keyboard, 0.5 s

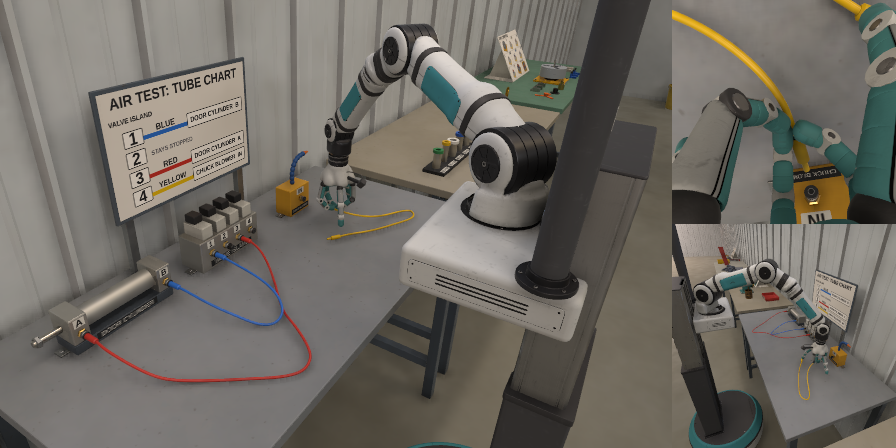R 22 723 1396, -1 100 -2, -99 -1 16, 1, tips 0 -5 134, 88 -29 145, 11 10 132, -4 4 136, -93 -30 144. Base. Camera 771, 1 49 87, 100 -3 0

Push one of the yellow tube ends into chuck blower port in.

> a32 f10 w17 k2 e3 j2 x1 little 1 0 1
